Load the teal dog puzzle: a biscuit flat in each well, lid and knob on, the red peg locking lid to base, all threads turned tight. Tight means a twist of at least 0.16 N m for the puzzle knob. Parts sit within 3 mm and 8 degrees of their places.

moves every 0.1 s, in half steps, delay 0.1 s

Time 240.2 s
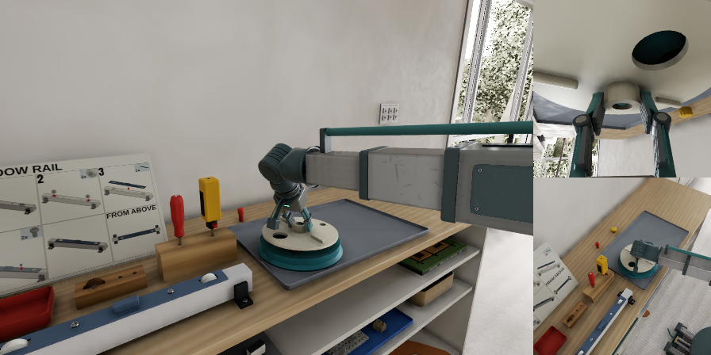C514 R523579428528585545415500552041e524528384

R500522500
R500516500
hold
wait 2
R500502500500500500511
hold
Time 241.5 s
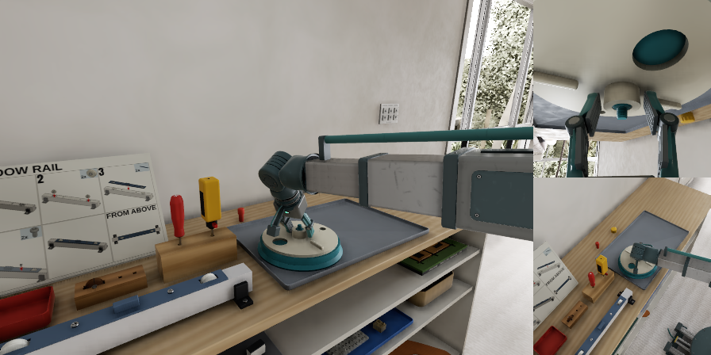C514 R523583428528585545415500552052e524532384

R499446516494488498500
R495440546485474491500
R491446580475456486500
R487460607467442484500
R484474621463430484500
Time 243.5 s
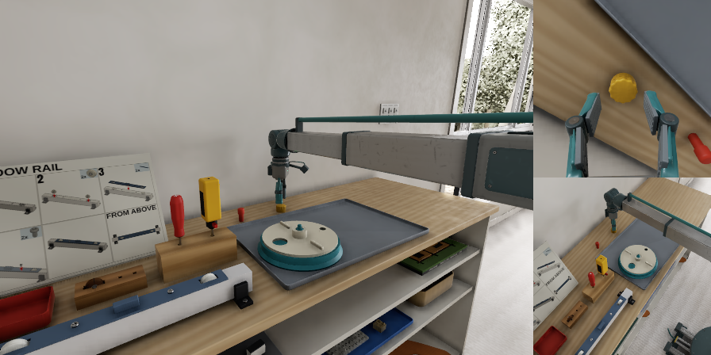C514 R513585503501600500475500403052e524527480

hold
hold
R500518496
R500534494
R500540494
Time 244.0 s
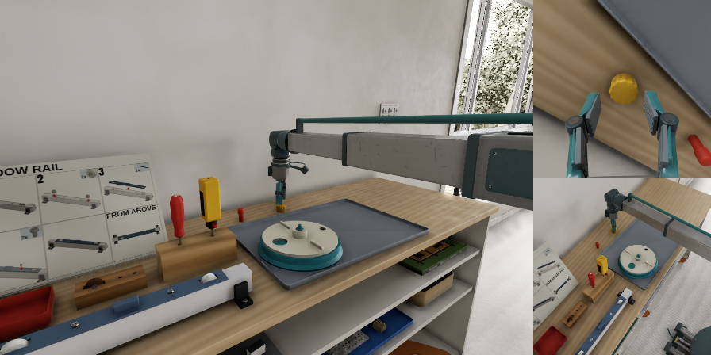C514 R513586503500600500475500403052e524528480

R500532498
R500520500
hold
hold
hold
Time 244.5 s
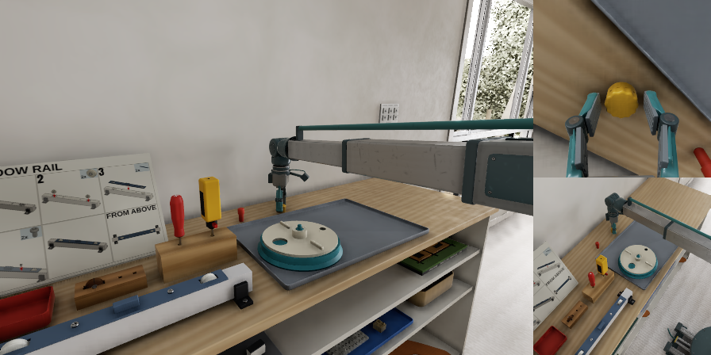C514 R513592502500600500475500403052e524533480

R502500500500500500460
R502500500500500500460
R500500500500500500460
R500500500500500500460
R500500500500500500461
hold
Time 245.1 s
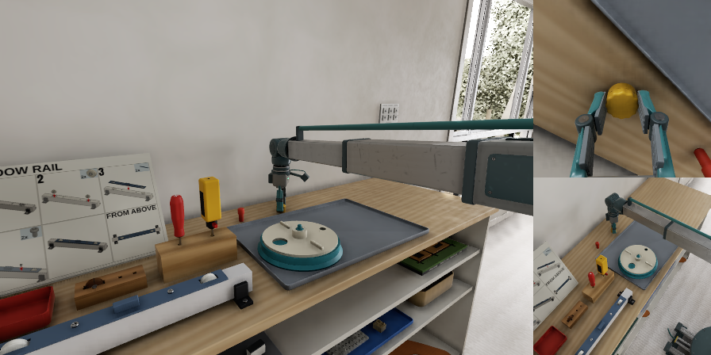C514 R514592502500600500475500403036e525533480

R500496498
R500476496500490500500
R501452488500478500500
R504430464500456500500
R508420434500434500500
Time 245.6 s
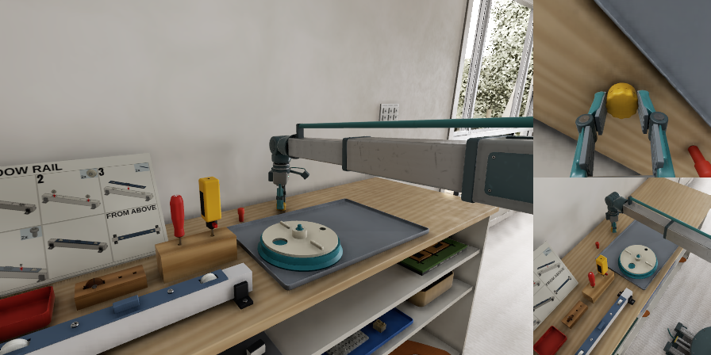C514 R514588502500600500480500402036e525530479

R512426409500418500500
R513440395500408500500
R513456391500404500500
R513468391498404500500
R515476391498404500500
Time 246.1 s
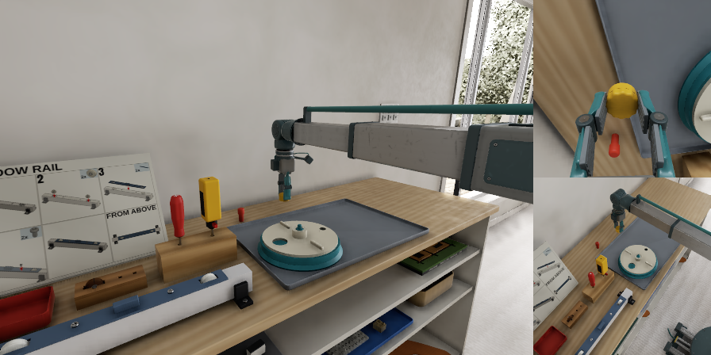C514 R516574483500600500539501408036e528517460

R515480391500404500500
R515484391500404500500
R513488389500404500500
R513492385500402500500
R516496381500404500500
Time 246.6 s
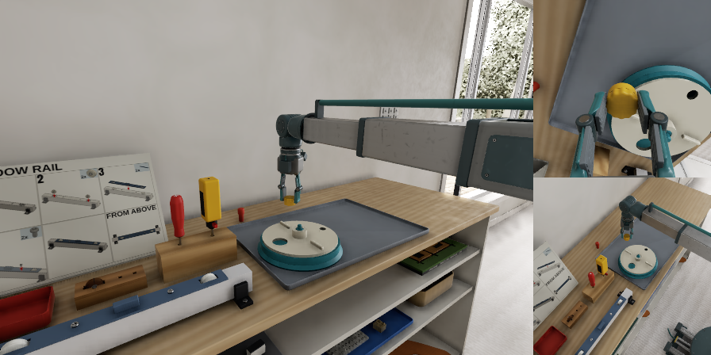C514 R519569459500600500591500457036e531513437

R516500379500406500500
R516504381500414500500
R512510401498430500500
R511514427498450500500
R505512458498472500500
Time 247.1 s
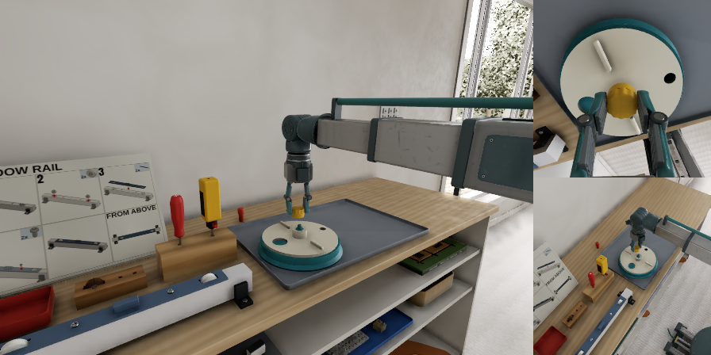C514 R522570433500600501597500524036e536514412

hold
hold
hold
hold
hold
R500508500
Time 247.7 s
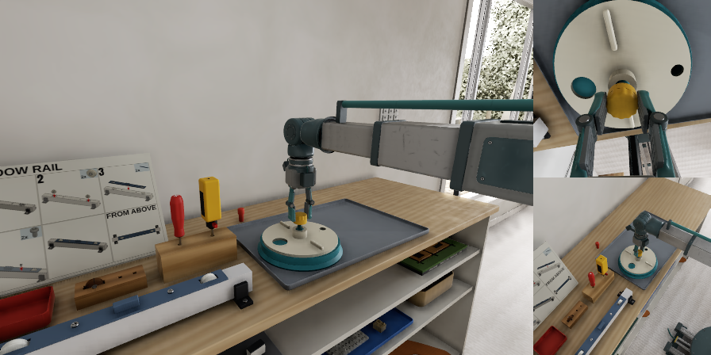C514 R523571428500600500594500535036e537515407

R500516500
R500520500
R500518500
R500512500
hold
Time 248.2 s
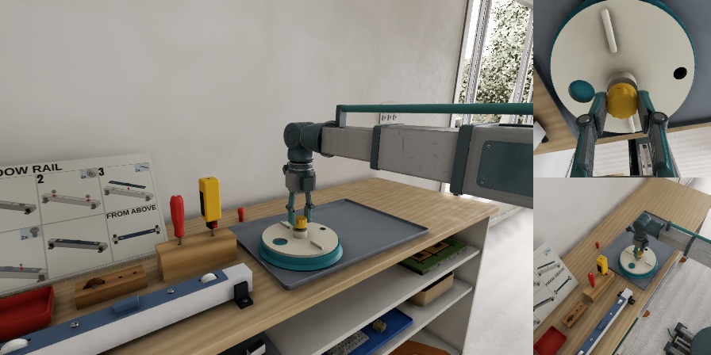C514 R523574428500600500594500535036e537518407

hold
R502504500500550500500
R502504500500600500500
R500504500500636498500
R500504500500646498500
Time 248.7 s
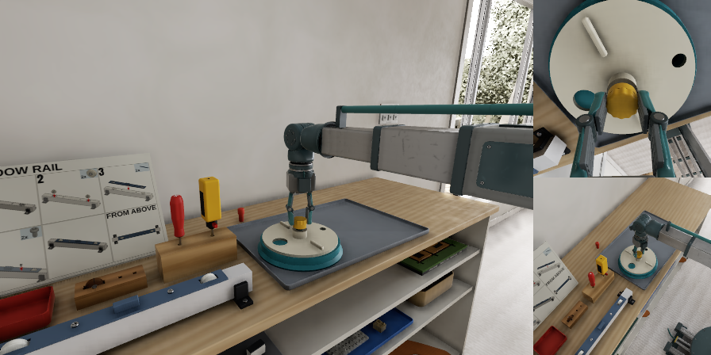C514 R523574428500600500600500501036e537518407

R500504500500648498500
R500504500500650498500
R500504500500650498500
R500504500500650500500
R500504500500650500500
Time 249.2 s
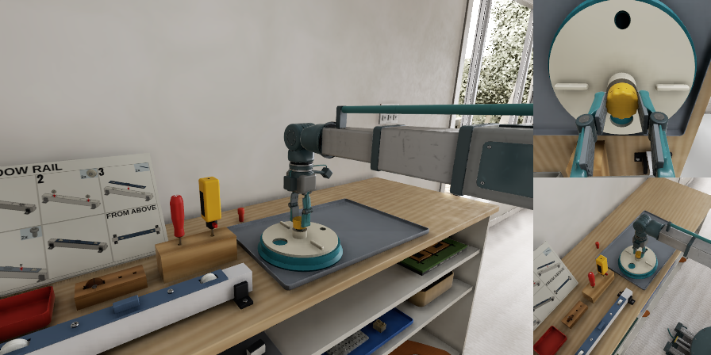C514 R523575428500600500545500411036e537518407

R500504500500650500500
R500504500498650500500
R500504500498650500500
R500504500500650500500
R500504502500650500500
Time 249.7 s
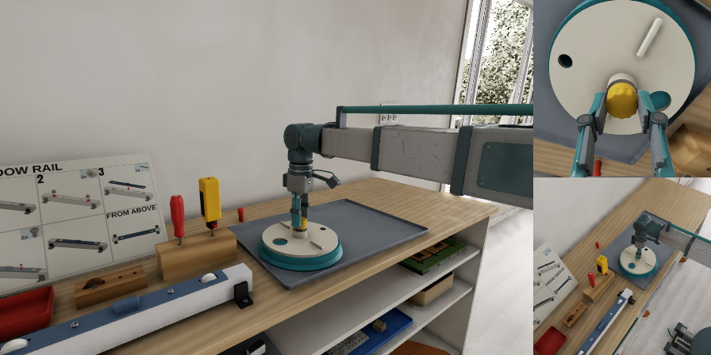C514 R523575428500600500439500421036e537518407

R500504502500650500500
R500504502500650500500
R500504502500650500500
R500504502500650500500
R500504502500650500500
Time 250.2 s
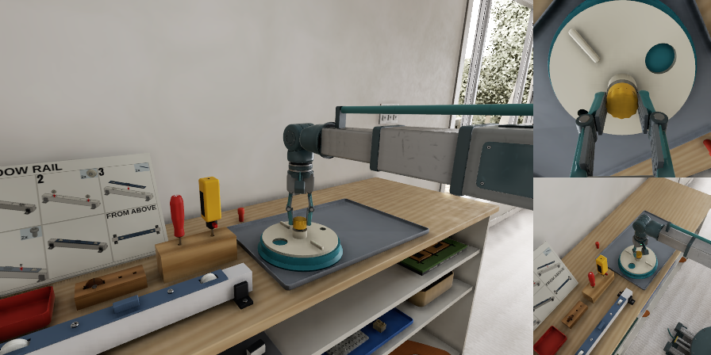C514 R523575428500600500402500521036e536518407

R502504502500650500500
R502504502500650500500
R502504502500650500500
R502502500500650500500
R502502500500646500500
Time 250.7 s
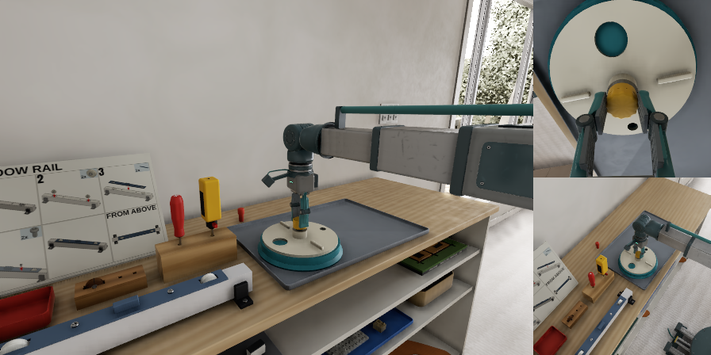C514 R523575428500600500476500597036e536518407

R502502500500618500500
R502502500500586500500
R502502500500562500500
R502502500500552500500
R502502500500550500500
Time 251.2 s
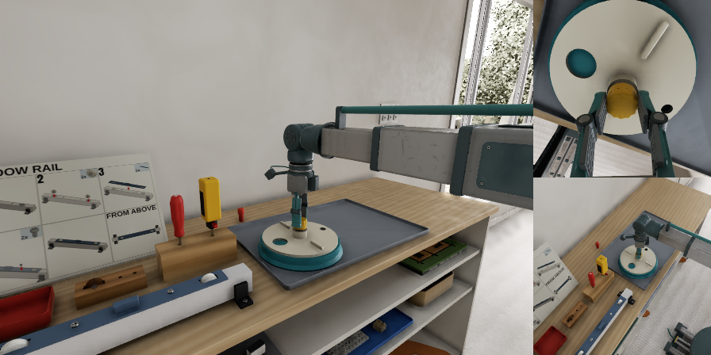C514 R523575428500600500549500587036e537518407

R502502500500548500500
R502502500500534498500
hold
hold
hold
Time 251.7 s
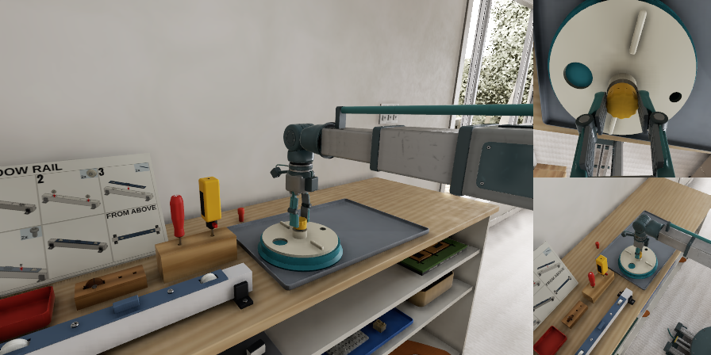C514 R523575428500600500570500572036e537518407

hold
R502502500500500500510
R502502500500500500509
hold
R500502500
hold
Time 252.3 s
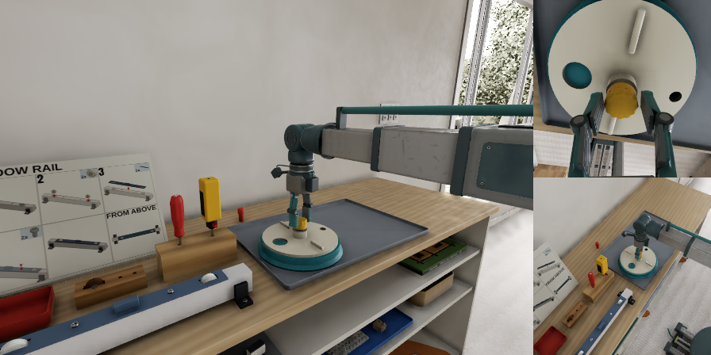C514 R523575428500600500570500572045e537518407

hold
R500500500500472500500
R500500500500426500500
R500498500500382500500
R500498500502360500500
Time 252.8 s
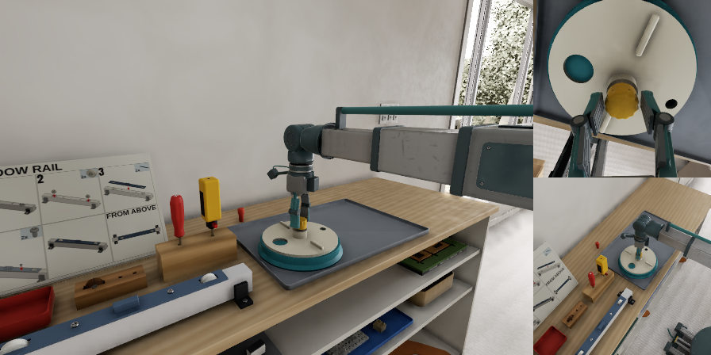C514 R523575428500600500549500587045e537518407

R500498500500354500500
R500500500500352500500
R500500500500352500500
R500500500500352500500
R500500500500352500500
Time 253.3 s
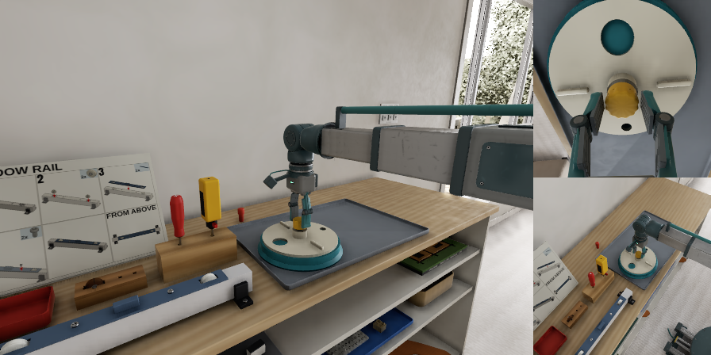C514 R523575428500600500435500576045e537518407

R500500500500352500500
R500500500500352500500
R500500500500352500500
R500500500500352500500
R500500500500352500500
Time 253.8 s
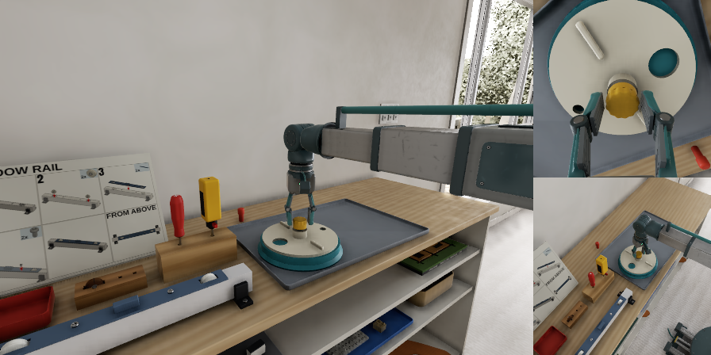C514 R523575428500600500401500486045e537518407

R500500500500352500500
R500500500500350500500
R500500500500350500500
R500500500500352500500
R500500500500352500500
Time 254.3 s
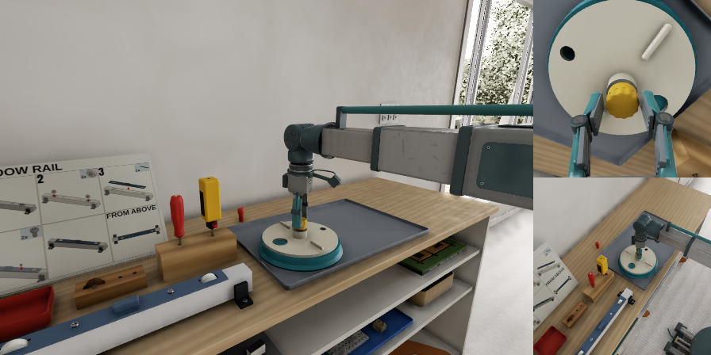C514 R523575428500600500471500404045e537518407

R500500500500352500500
R500500500500352500500
R500500500500352500500
R500500500500352500500
R500500500500352500500
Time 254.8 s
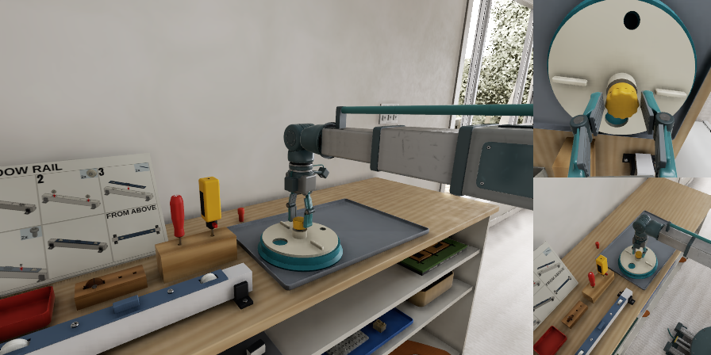C514 R523575428500600500573500432045e537518407

R500502500500352500500
R500502500500352500500
R500500500500378500500
R500500500500426500500
hold
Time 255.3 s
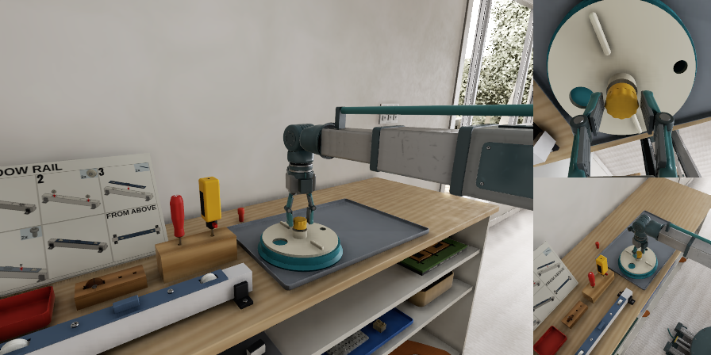C514 R523575428500600500596500529045e537518407

R500500500
hold
hold
R500500500500500500460
R500500500500500500460
R500500500500500500460
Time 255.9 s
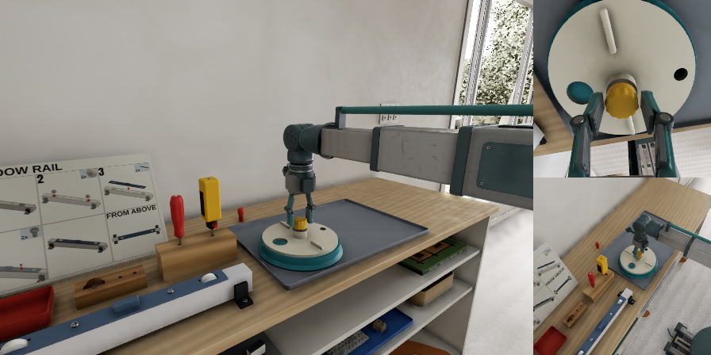C514 R523575428500600500594500535044e537518407

R500500500500500500460
R500500500500500500490
R500500500500500500490
R500500500500526500490
R500500500500574500500
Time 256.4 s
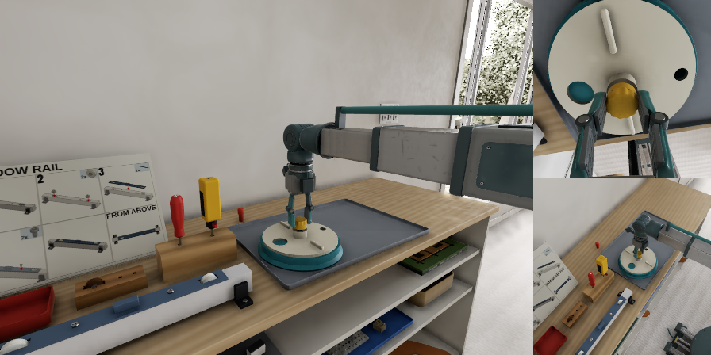C514 R523575428500600500594500535036e537518407

R500502500500618500500
R500502500502640500500
R500502500502646500500
R500502500500648500500
R500502500500648500500
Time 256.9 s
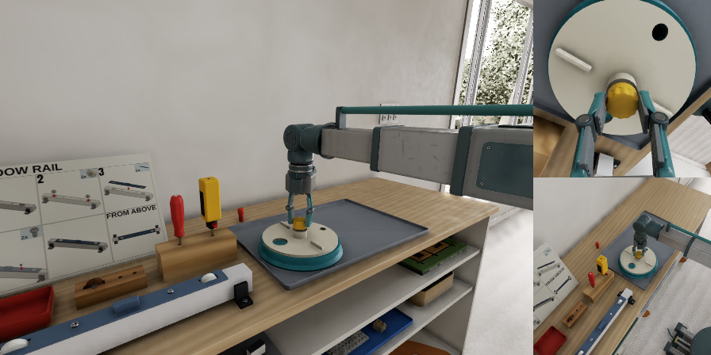C514 R523575428500600500579500439036e537518407

R500502500500648500500
R500502500500648500500
R500502500500650500500
R500502500500650500500
R500502500500650500500
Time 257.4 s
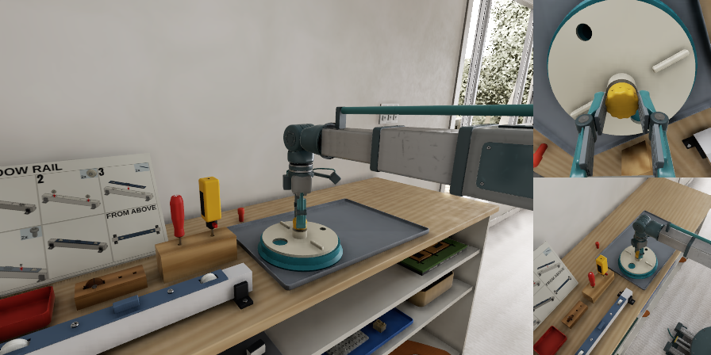C514 R523575428500600500490500401036e537518407

R500502500500648500500
R500502500500648500500
R500502500500648500500
R500502500500648500500
R500502500500648500500
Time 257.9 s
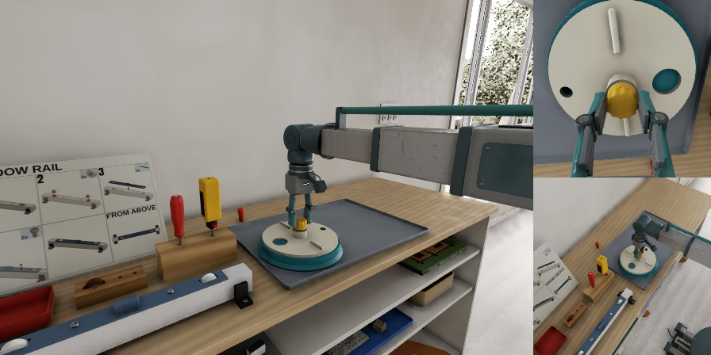C514 R523575428500600500406500466036e537518407

R500502500500648500500
R500502500500650500500
R500502500500650500500
R500502500500630500500
R500502500500598500500
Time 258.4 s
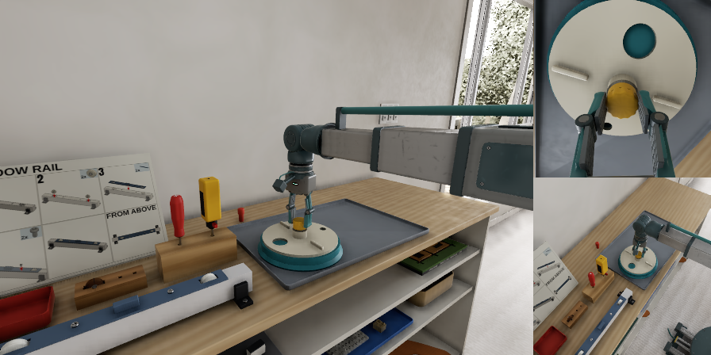C514 R523575428500600500429500570036e537518407

R500502500500570500500
R500502500500556500500
R500502500500550500500
R500502500500550500500
R500502500500566500500
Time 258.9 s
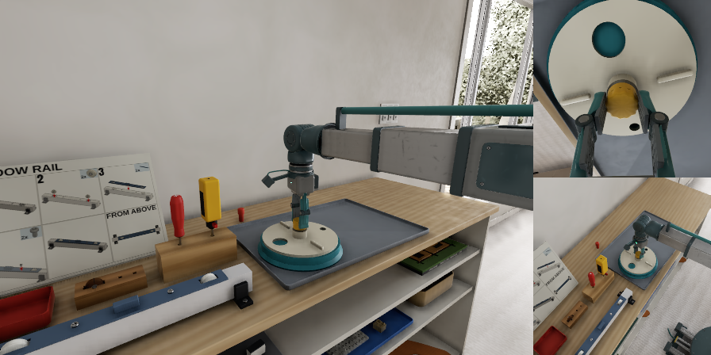C514 R523575428500600500473500596036e537518407

R500502500500598500500
R500502500500626500500
R500502500500642500500
R500502500500620500500
R500502500500574500500
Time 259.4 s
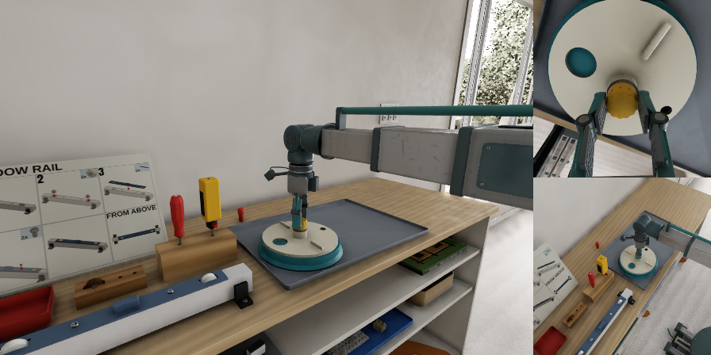C514 R523575428500600500559500581036e537519407

R500502500500532500500
hold
hold
hold
R500502500500498500510
R500502500500498500508
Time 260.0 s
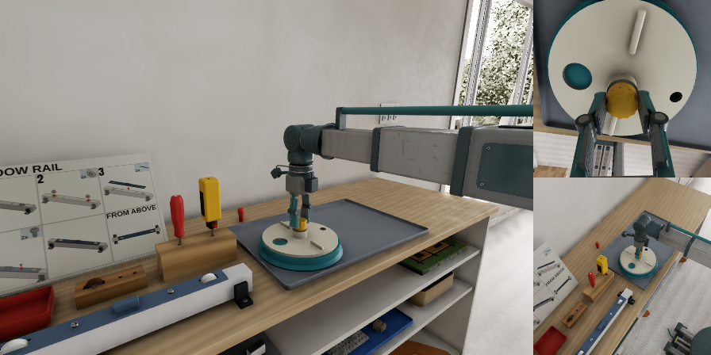C514 R523575428500600500570500571036e537519407

hold
hold
hold
hold
R500498500500474500500
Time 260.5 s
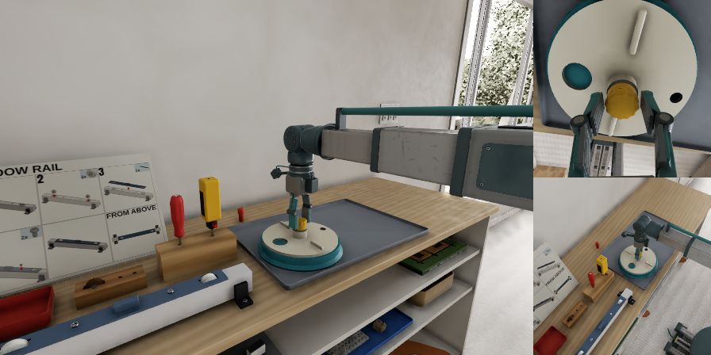C514 R523576428500600500570500572045e537519407

R500498500500426500500
R500498500500382500500
R500500500500360500500
R500500500500354500500
R500500500500352500500
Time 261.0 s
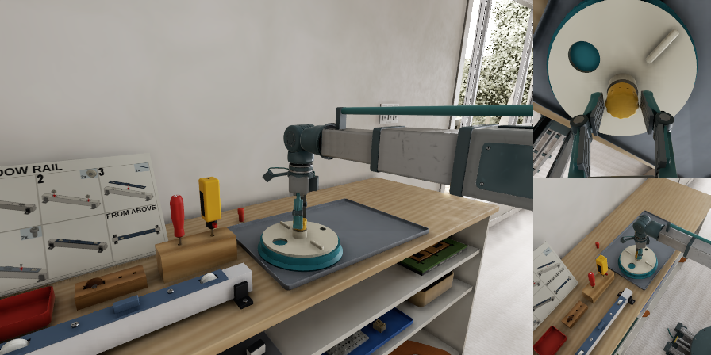C514 R523575428500600500519500598045e537518407

R500500500500352500500
R500500500500352500500
R500500500500352500500
R500500500500352500500
R500500500500352500500
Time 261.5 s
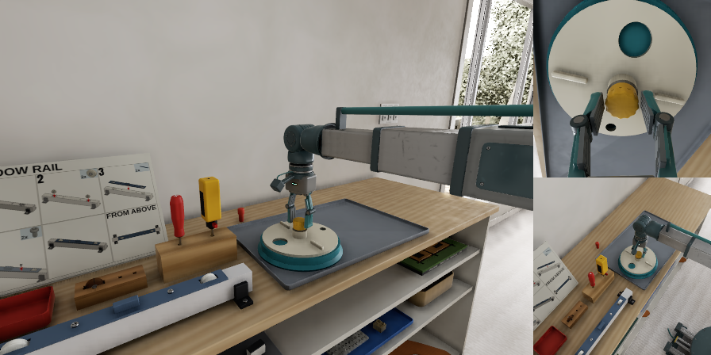C514 R523575428500600500414500551045e537518407

R500500500500352500500
R500500500500352500500
R500500500500352500500
R500500500500352500500
R500500500500350500500
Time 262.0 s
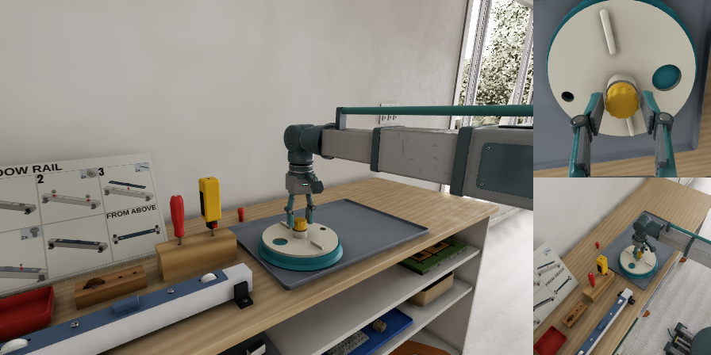C514 R523575428500600500411500454045e537518407

R500500500500350500500
R500500500500352500500
R500500500500352500500
R500500500500352500500
R500500500500352500500
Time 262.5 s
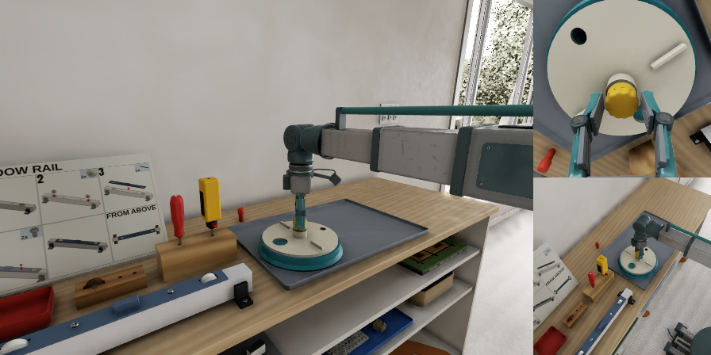C514 R523575428500600500503500400045e537518407

R500500500500352500500
R500500500500352500500
R500500500500352500500
R500500500500352502500
R500500500500352502500
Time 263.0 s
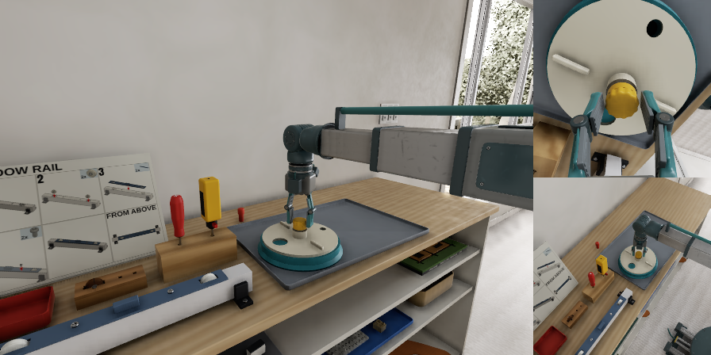C514 R523575428501600500596499470045e536518407

R500500500500378500500
R500500500500426500500
hold
R500500500500492500500
hold
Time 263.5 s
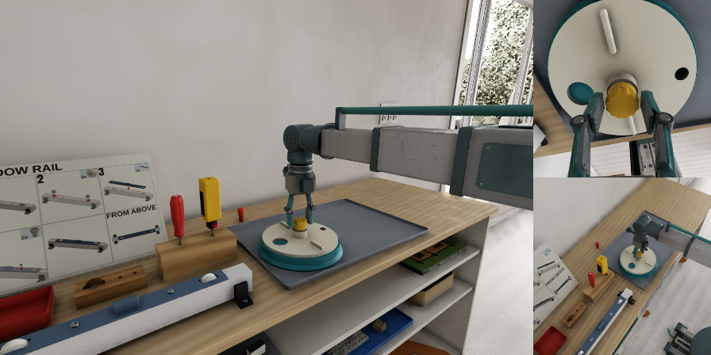C514 R523575428500600500594500535045e537518407

hold
R500500500500500500460
R500500500500500500460
R500500500500500500460
hold
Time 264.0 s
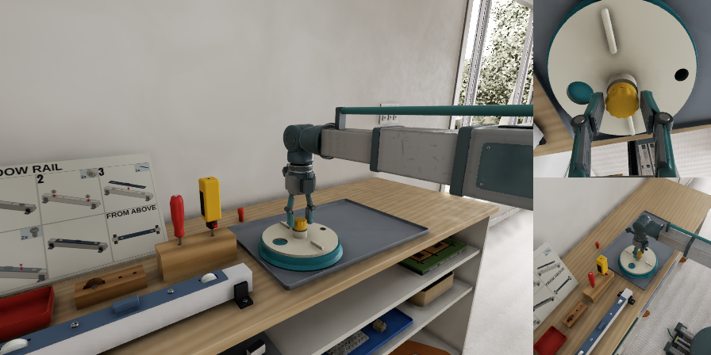C514 R523575428500600500593500536040e537518407

R500500500500500500463
hold
R500500500500528500500
R500502500500576500500
R500502500500618500500
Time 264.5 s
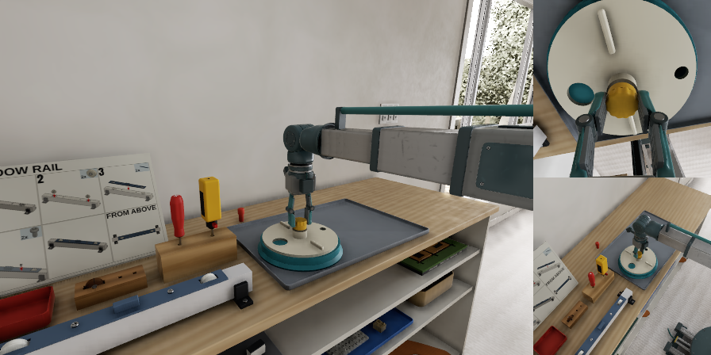C514 R523575428500600500598500520036e537518407

R500502500500640500500
R500502500500646500500
R500502500500648500500
R500502500500648500500
R500502500500648500500
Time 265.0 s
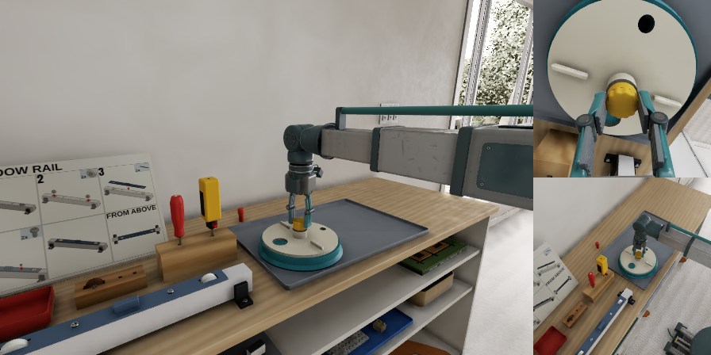C514 R523575428500600500572500430036e537518407

R500502500500648500500
R500502500500648500500
R500502500500648500500
R500502500500650500500
R500502500500650500500
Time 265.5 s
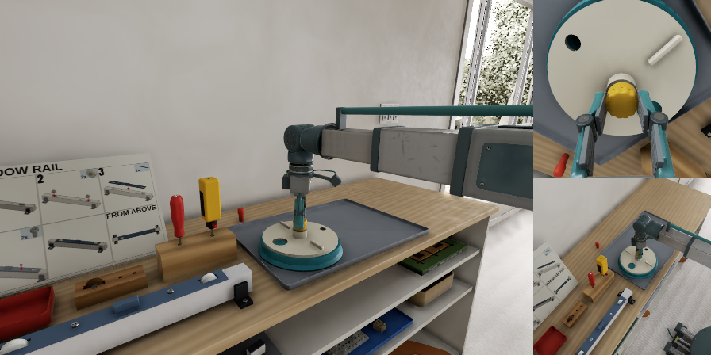C514 R523575428500600500468500405036e537519407

R500502500500648500500
R500502500500648500500
R500502500500648500500
R500502500500648500500
R500502500500648500500
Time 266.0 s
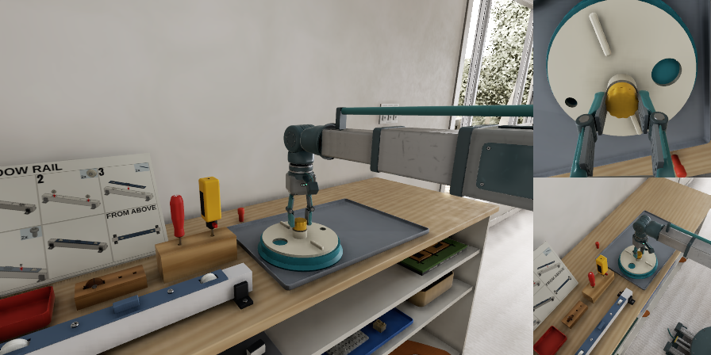C514 R523575428500600500401500488036e537519407

R500502500500650500500
R500502500500650500500
R500502500500648500500
R500502500500648500500
R500502500500630500500
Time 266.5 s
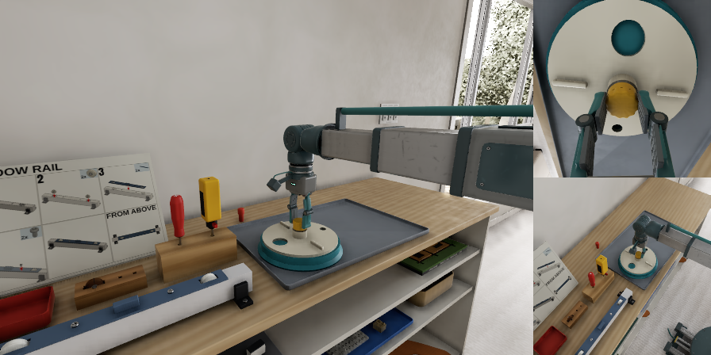C514 R523576428500600500446500584036e537519407

R500502500500600500500
R500502500500570500500
R500502500500556500500
R500502500500550500500
R500502500500548500500
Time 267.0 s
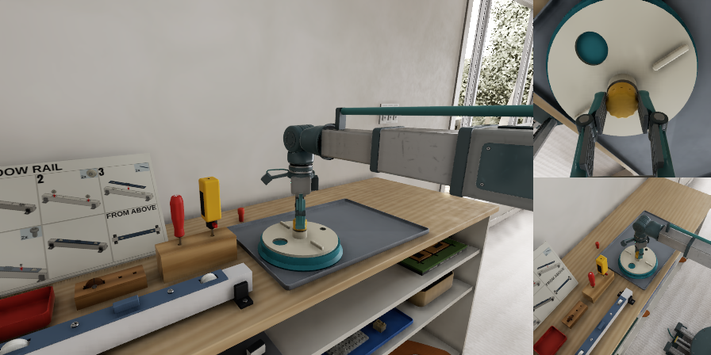C514 R523576428500600500510500599036e537519407

R500502500500566500500
R500502500500598500500
R500502500500602500500
R500502500500568500500
R500502500500530500500
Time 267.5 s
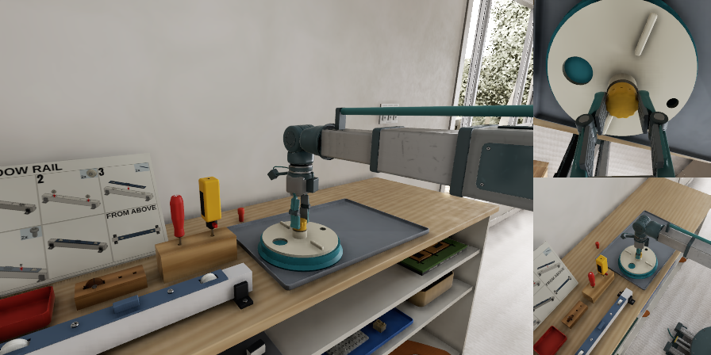C514 R523576428500600500565500576036e537519407

hold
hold
hold
R500502500500498500510
R500502500500498500509
hold
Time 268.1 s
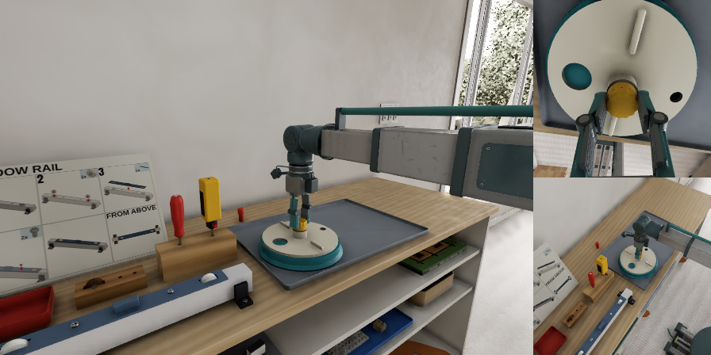C514 R523576428500600500570500571036e537519407

hold
R500498500500474500500
R500498500500426500500
R500498500500382500500
R500500500500360500500
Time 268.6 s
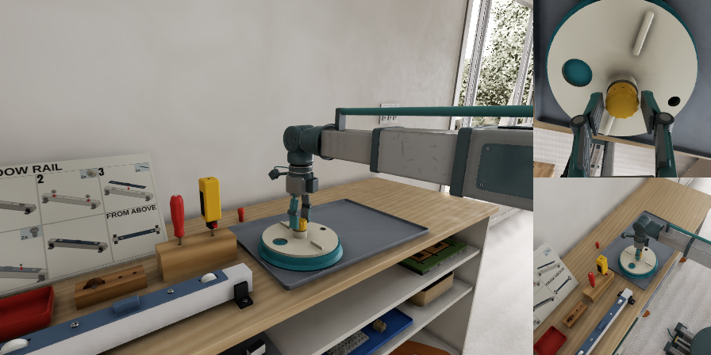C514 R523576428500600500557500582045e537519407

R500500500500354500500
R500500500500352500500
R500500500500352500500
R500500500498352500500
R500500500498352500500
